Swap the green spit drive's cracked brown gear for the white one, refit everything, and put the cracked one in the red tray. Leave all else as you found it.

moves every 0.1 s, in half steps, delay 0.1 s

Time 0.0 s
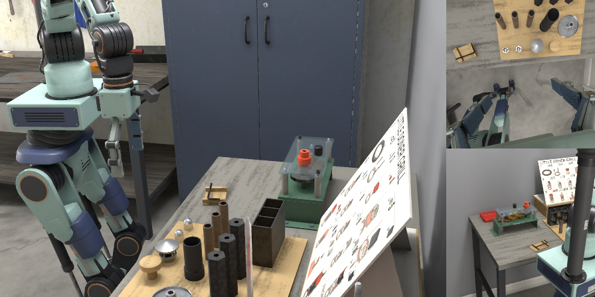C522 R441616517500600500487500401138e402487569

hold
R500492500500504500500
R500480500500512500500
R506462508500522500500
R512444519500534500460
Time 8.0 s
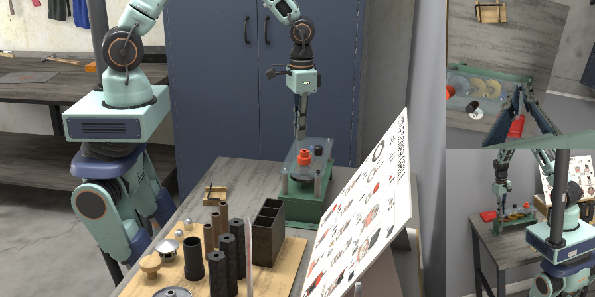C522 R548627585499600500484500599009e488494593

R500502500500456500500
R500502500501414499500
R500500500501398499500
R500500500501396499500
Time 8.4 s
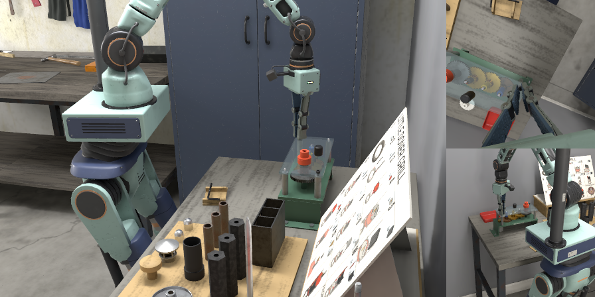C522 R548627585500600500454500589008e488494591

R500500500500396500500
R500500500500396500500
R500500500501396501500
R500500500501396501500e501502458
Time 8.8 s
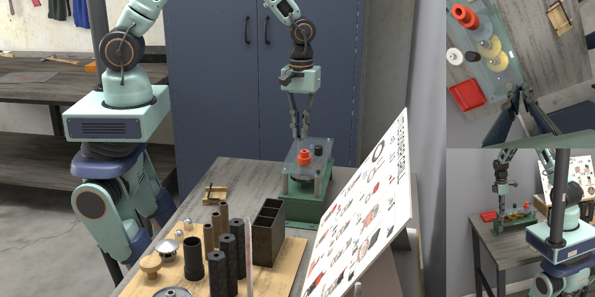C522 R548627585500600499405500530008e488493585

R500500500503396500500
R500500500503398500500
R500500500501398501500
R500500500500398500500
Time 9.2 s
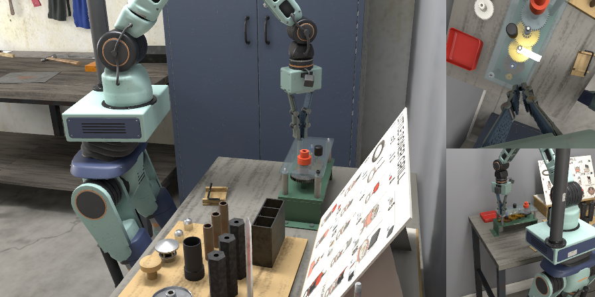C522 R548627585500600500411500454008e488494576

R500500500500396500500
R500500500501398501500
R500500500501396501500
R500500500500396500500e501510458
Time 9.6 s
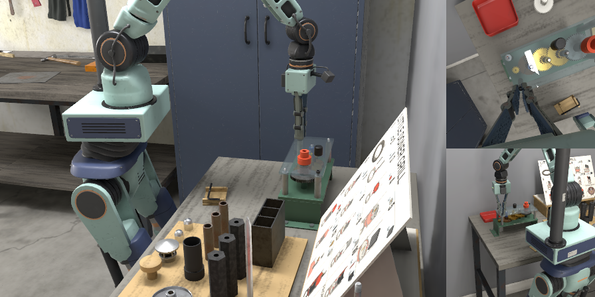C522 R548627585500600500469500405008e488495570

R500500500501396499500
R499500499503398500500
R500500500501398501500
R500500500500398500500
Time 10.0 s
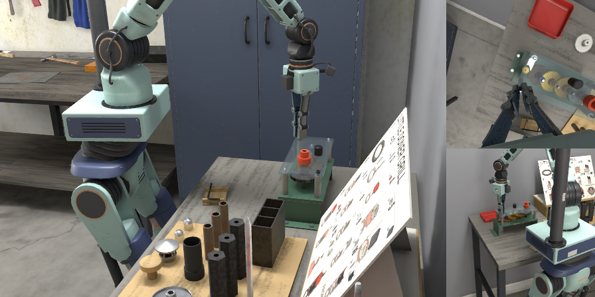C522 R548627585500600500546500411008e488498561

R501500499500398500500
R501500499500396500500
R501500499500396500500e499522458
R501500499500396500500
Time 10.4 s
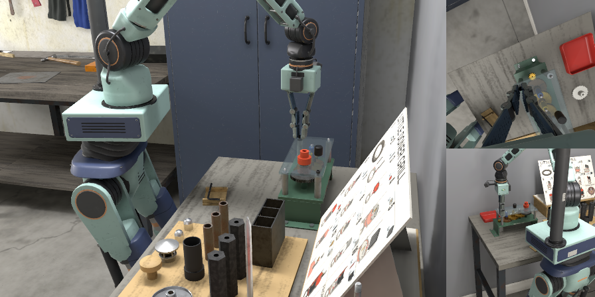C522 R548627585500600499595500469008e489501554

R501498499501398501500
R501498499501396501500
R501498499501398499500
R501498499501396499500
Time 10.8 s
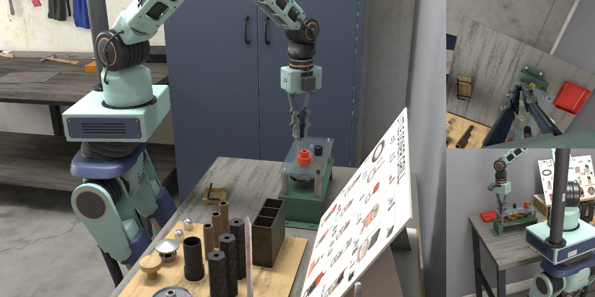C522 R548627585499600500589501545008e489506545

R501498499501396499500e502530463
R503498497501396499500
R504498498501398499500
R504498498500404500500
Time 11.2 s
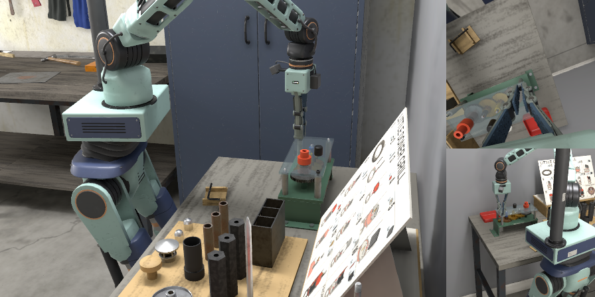C522 R548627585500600500531500595008e489512538

R504498498500440500500e501520482
R503498500501478499511
hold
hold
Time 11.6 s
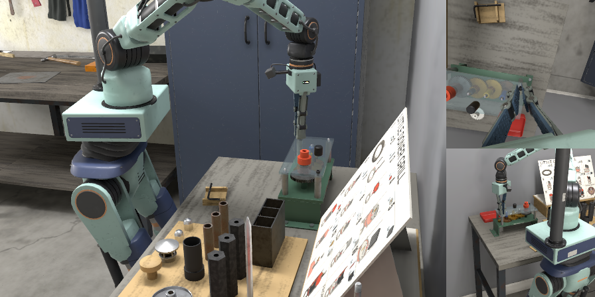C522 R548627585500600500485500599012e489516534

R499502501500502500500
R500500500500508500500
R500500500500546500500
R500500500500586500500
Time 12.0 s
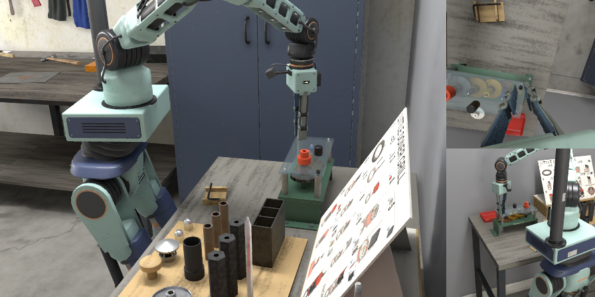C522 R549627585500600500488500599019e489516534

R499500501500604500500e500472530
R499500501499606501500
R499500499499608501500
R500500500500608500500
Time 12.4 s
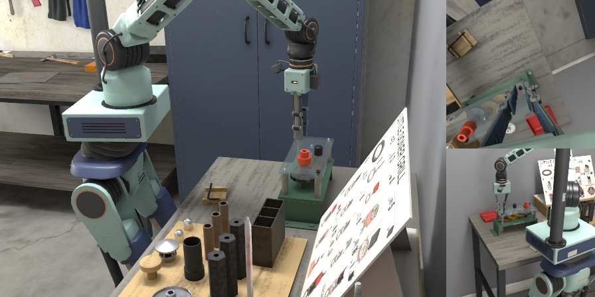C522 R548627585500600500555500583019e489510540

R500500500500606500500e498476531
R500500500500606500500
R500500500500606500500
R499500501500606500500
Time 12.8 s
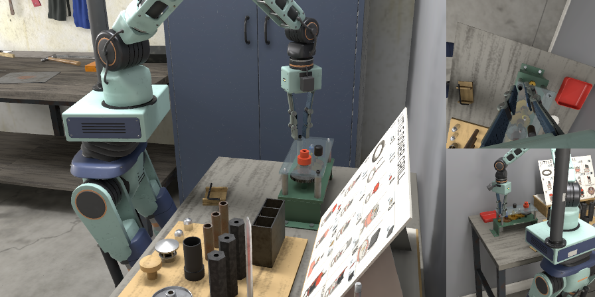C522 R548627585500600500599500517019e489504548

R500500500500606500500
R500500500499606501500e500484535
R500500500499608501500
R500500500500608500500
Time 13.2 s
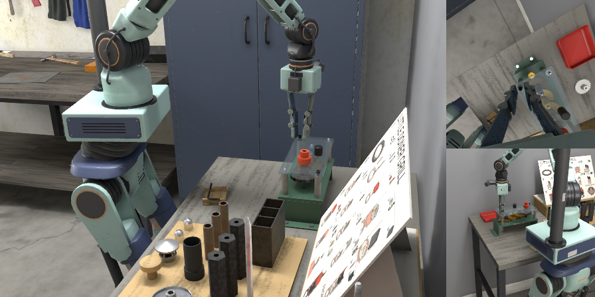C522 R548627585500600500581500441019e488500556

R500500500500606500500
R497500500500604500500
R500500500500606500500
R500500500499608501500e501492531
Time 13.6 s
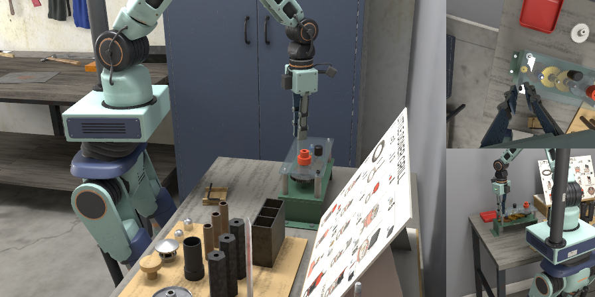C522 R548627585500600500513500401019e488496565

R500500500499608501500
R500500500500606500500
R500500500500606500500
R500500500499604501500
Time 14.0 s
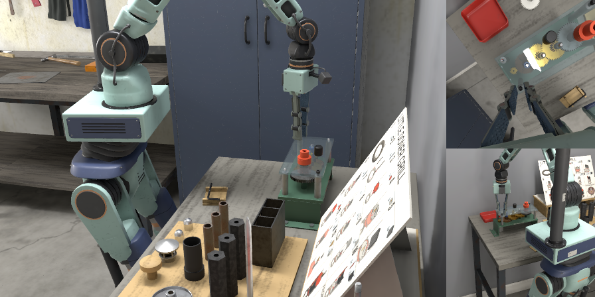C522 R548627585500600500437500423019e488495572

R500500500499606501500
R499500501499606499500
R500500500499606499500e500496530
R500500500500606500500
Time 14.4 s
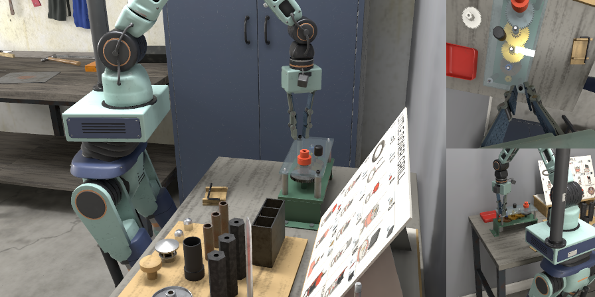C522 R548627585500600500400500491019e488494580

R499502499499606501500
R499502501499606501500
R500500500500606500500
R501502499500606500500
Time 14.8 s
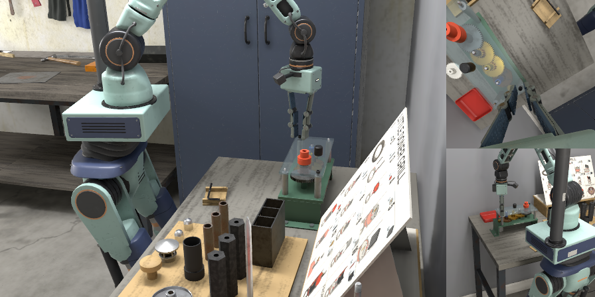C522 R548627586500600500425500566019e488493587

R500502500499608501500
R499502501499600501500e499508551
R497502500497560500500
R497500500499522499500
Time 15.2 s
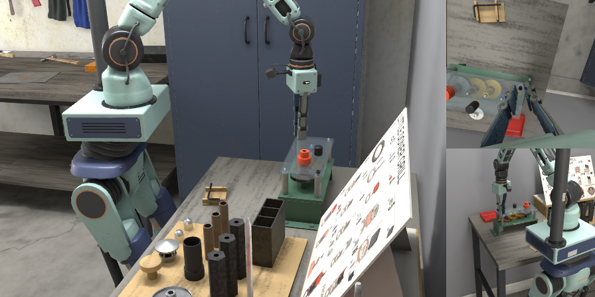C522 R549627585500600501494499600019e488494596

R500500500500502500500
R501500499
hold
R500500500500500500480
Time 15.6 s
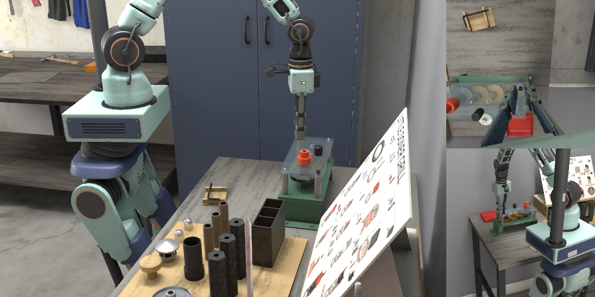C522 R548627585500600500503500600019e488495598

hold
hold
hold
hold
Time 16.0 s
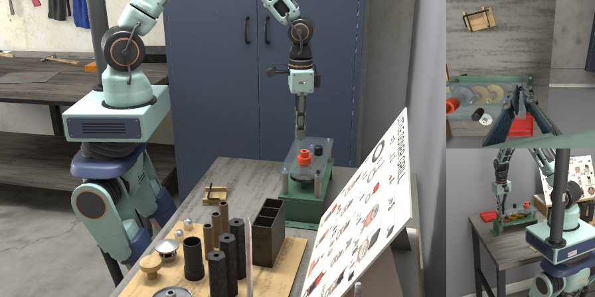C522 R548627585500600500504500600009e488495598

hold
hold
hold
R500500500500456500500e502502504
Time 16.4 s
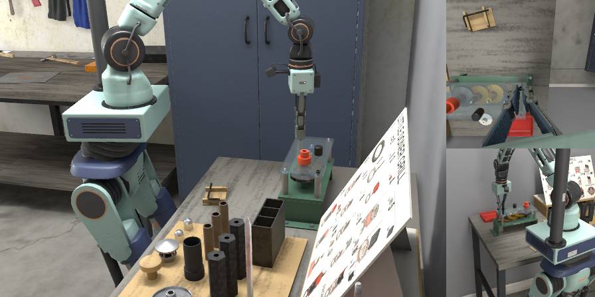C522 R548627585500600500503500600008e488495598

R500500500500410500500
R500500500500392500500
R500500500501392501500
R500500500501394501500
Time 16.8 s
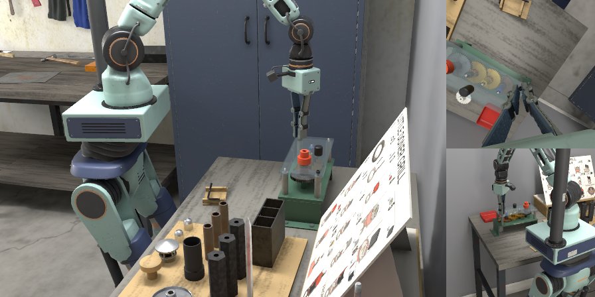C522 R548627585500600500443500582008e488494596

R500500500503394500500
R500500500503394500500
R500500500500394500500
R500500500500394500500
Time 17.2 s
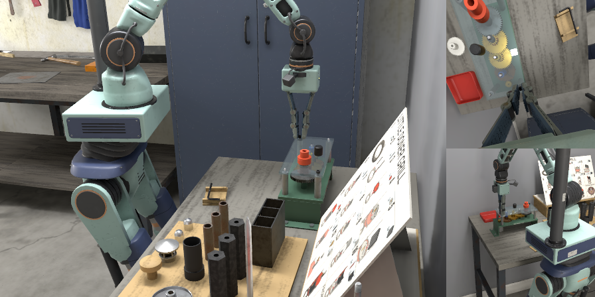C522 R548627585500600500401500516008e488494588

R500500500501394501500
R500500500501394501500
R500500500503394500500
R500500500503394500500
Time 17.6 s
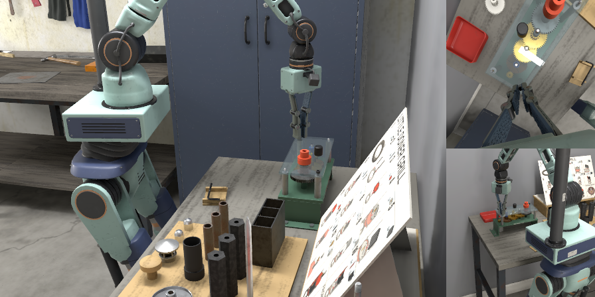C522 R548627585500600500420500440008e488494582

R500500500501394501500
R500500500500392500500e500506459
R500500500501394499500
R500500500503396500500
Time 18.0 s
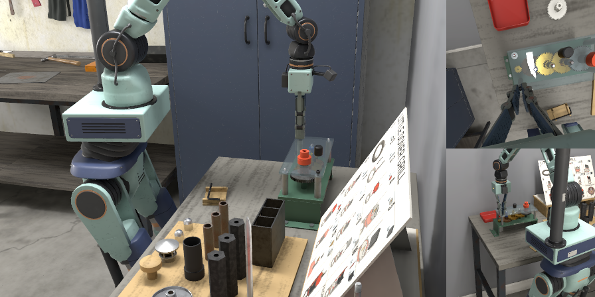C522 R548627585500600500488500401008e488494574

R500500500501394501500
R500500500500392500500
R500498500501392499500
R500498500501394499500
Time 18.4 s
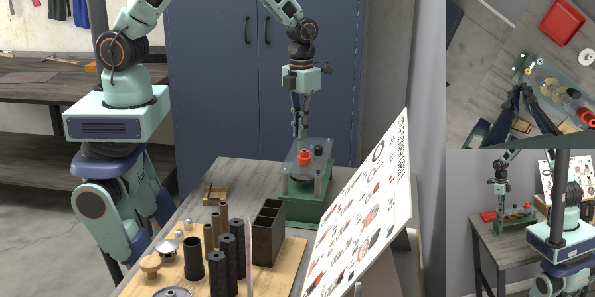C522 R548627585500600500564500423008e488496566

R500498500500394500500
R500498500500394500500
R500498500500394500500e501518455
R500498500500392500500
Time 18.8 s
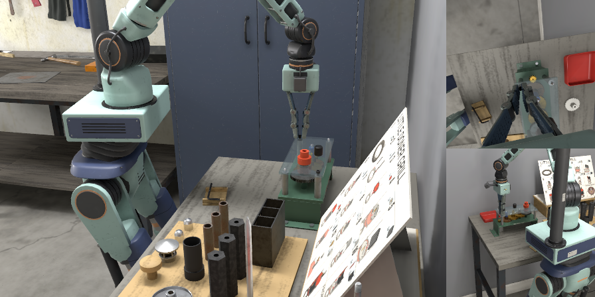C522 R548627585500600500600500492008e488499558

R501498499503394500500
R501498499503394500500
R501498499501392499500
R501498499500392500500
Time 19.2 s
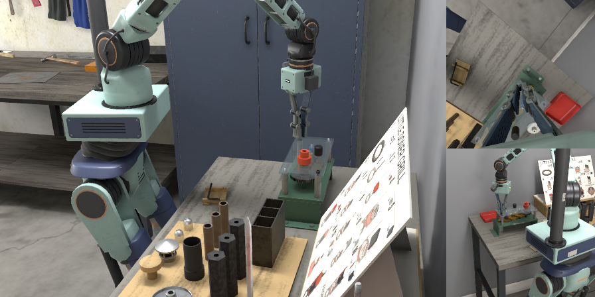C522 R548627585500600500574500567007e489504549

R501498499500394500500
R501498499501394499500
R501498499501402499500e500536456
R503498500501438499500
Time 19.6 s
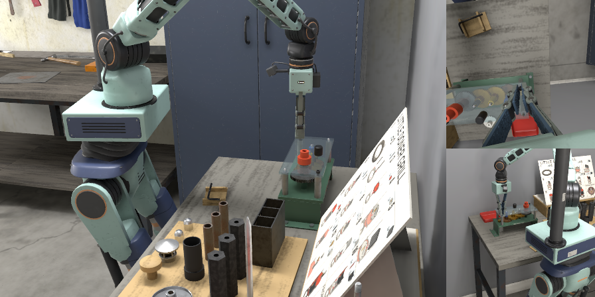C522 R548627585500600500504500600007e489509541

R503498500501478499512
hold
hold
hold
